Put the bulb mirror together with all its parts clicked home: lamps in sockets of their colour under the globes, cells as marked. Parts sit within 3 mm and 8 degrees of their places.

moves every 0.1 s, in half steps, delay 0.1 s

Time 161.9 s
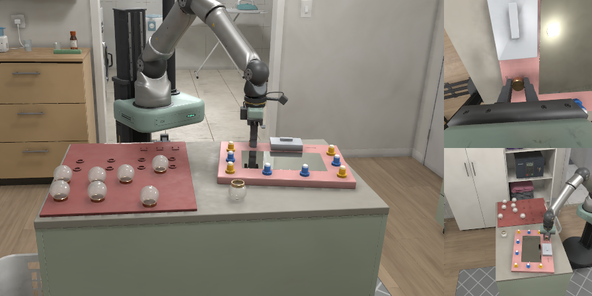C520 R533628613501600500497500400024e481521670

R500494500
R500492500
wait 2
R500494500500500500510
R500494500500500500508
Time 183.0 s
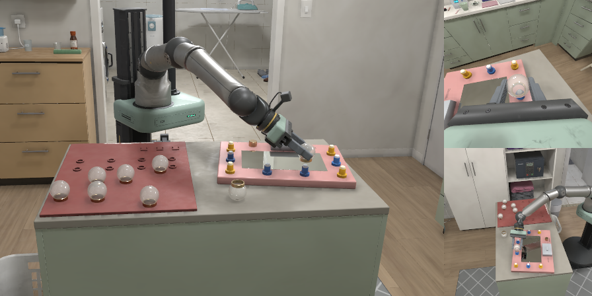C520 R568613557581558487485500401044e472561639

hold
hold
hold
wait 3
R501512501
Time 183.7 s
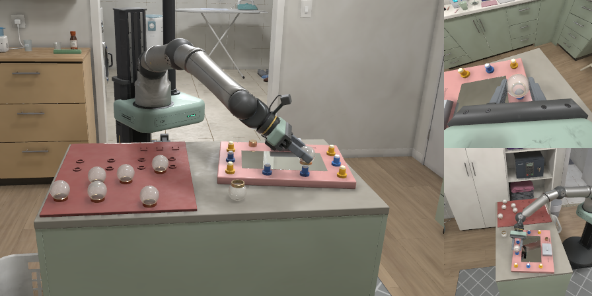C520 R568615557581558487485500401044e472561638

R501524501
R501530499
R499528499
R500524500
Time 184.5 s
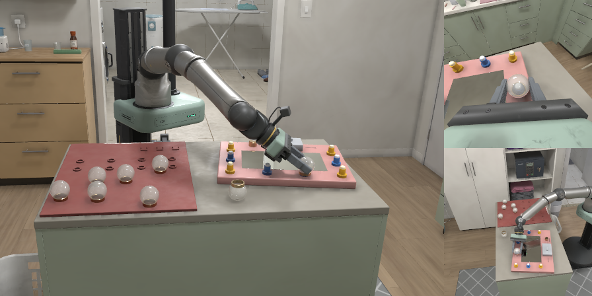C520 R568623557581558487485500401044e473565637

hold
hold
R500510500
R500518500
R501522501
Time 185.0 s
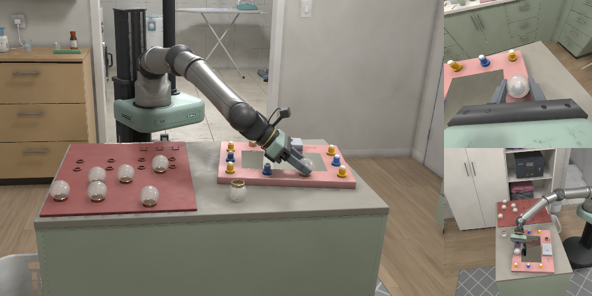C520 R568624557581557487485500401044e472566637

R501530501
R501532501
R501530501
R501516501
R501502501
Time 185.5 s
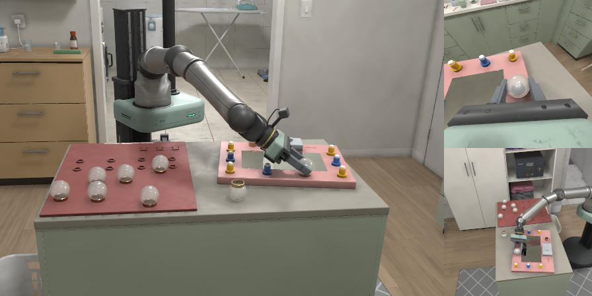C520 R568624557582556487485500401044e472566637

R501498501
hold
hold
hold
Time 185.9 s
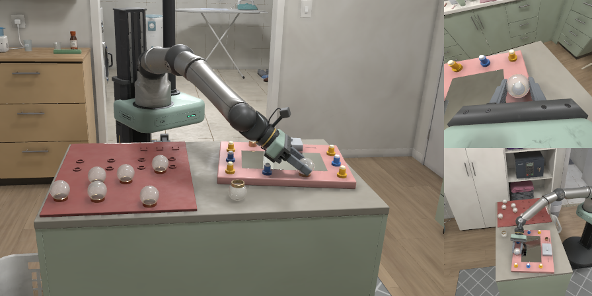C520 R568623557581558487485500401044e473566637

hold
R500482500
R503466500
R508450500500504503500
R520444496502512504500
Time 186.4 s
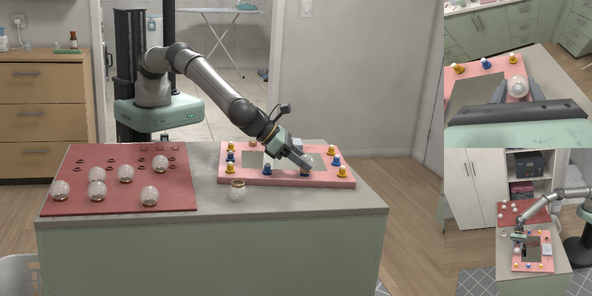C520 R568619557581558487485500401044e473563638

R551452492503532508500
R579472488503550511500
R590488491499554504500
R580500492494550497500
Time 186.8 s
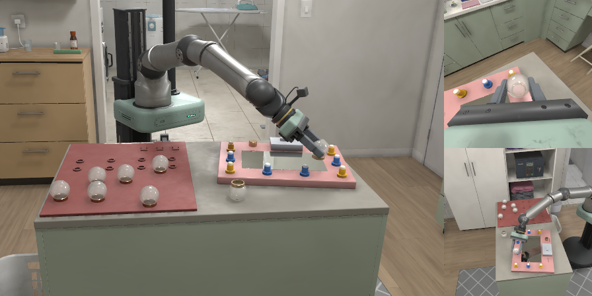C520 R581609555571563468459501409044e489559648

R561514496493538493500
R543524501494524492500
R517524499497512494500
R506518500
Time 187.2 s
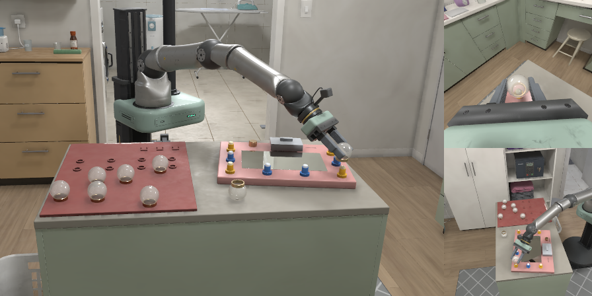C520 R593613555564558449438500422044e499564654

R500512500
hold
hold
hold
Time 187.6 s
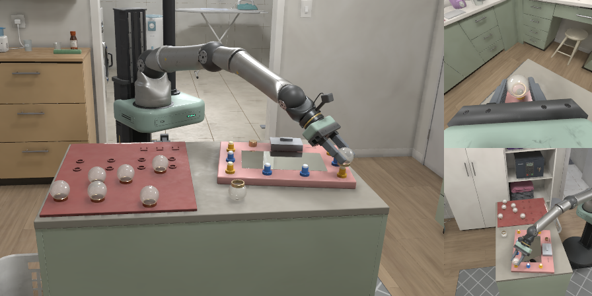C520 R593615555564558449437500422044e499565654

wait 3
R500512500
R500524500
R499530499
R500528500
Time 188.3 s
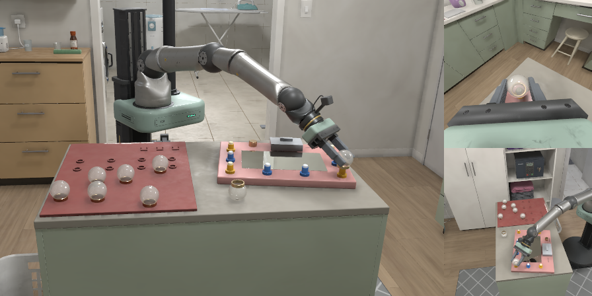C520 R593618555563558449437500422044e499567653

R500524500
R500518500
hold
hold
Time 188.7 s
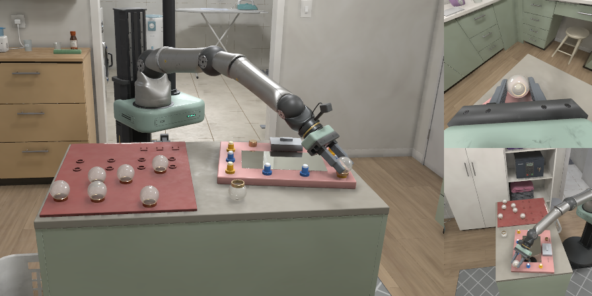C520 R593621555564557448437500422044e499568653

R499508499
R500504497
R501504499
R504500504
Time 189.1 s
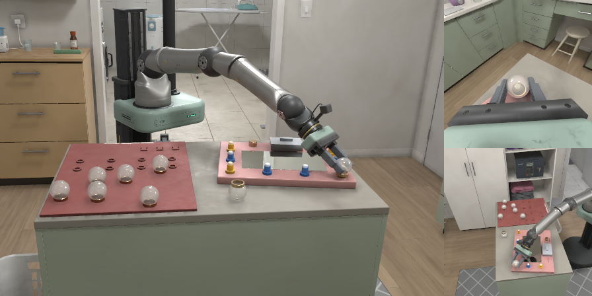C520 R593622554563558449437500422044e499569653

R502498504
R499498504
R497498503
R496498499
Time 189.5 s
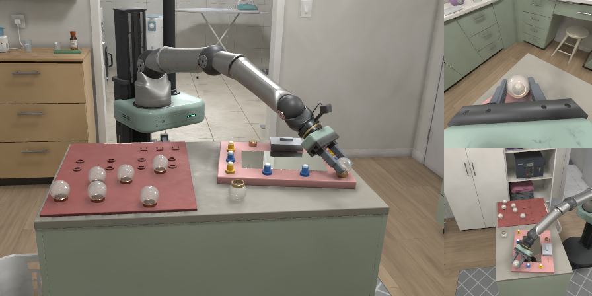C520 R593622555563558448437499422044e499568653

R497498497
R501500499
R503504500
R501506501
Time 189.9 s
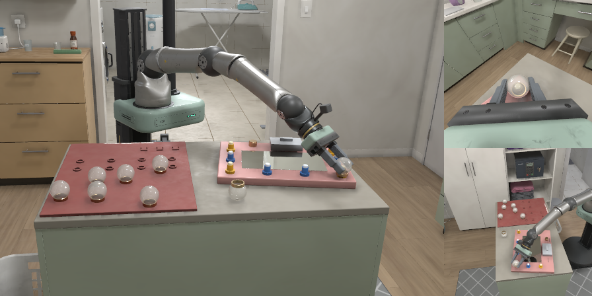C520 R593622555563558449437500422044e499569653

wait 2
R500500500
hold
R500502500
R500510500
R500518500
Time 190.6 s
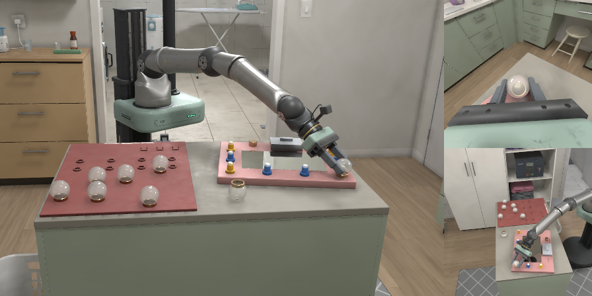C520 R593623555564558449437500422044e499569653

R500526500
R500534500
R500536500
R500534500
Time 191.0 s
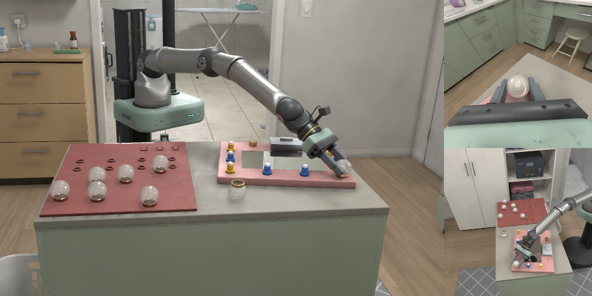C520 R593623555564556448437500422044e499569652

R500518500
R500502500
R500500500
hold
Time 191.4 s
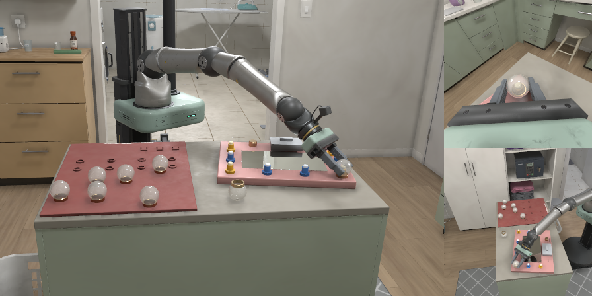C520 R593623555564558449437500422044e499569653

hold
R500482500
R500464500
R491450498501498501500
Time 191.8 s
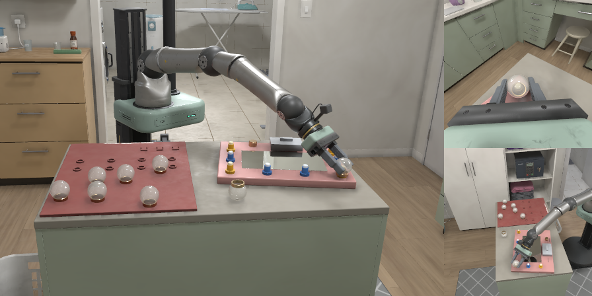C520 R593619555564558449437500422044e499567653

R477450495502496504500
R444456490503490508500
R415468487506482514500
R395478485508476515500
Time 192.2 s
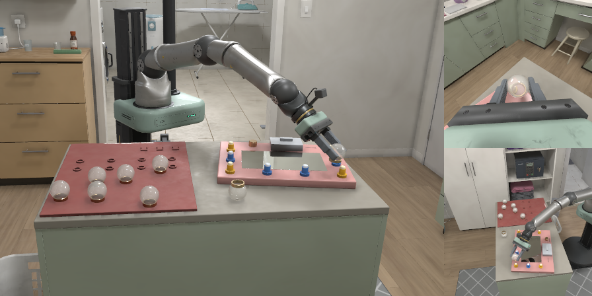C520 R582610553563563455443498418044e492556651

R389486491508474512500e415456465
R388490498509474508500
R387492502507472504500
R388496506506470500500
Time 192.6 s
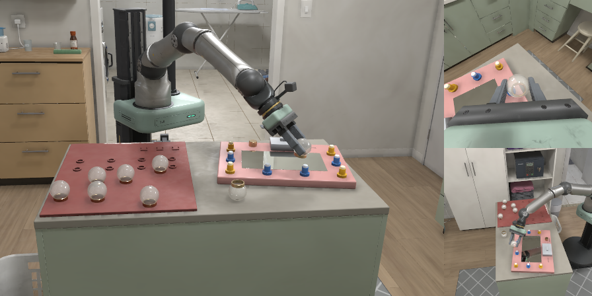C520 R557607552566569471461499408044e473547644

R387500510504468498500
R390502516503468494500
R392506520502470489500
R398510520499474486500
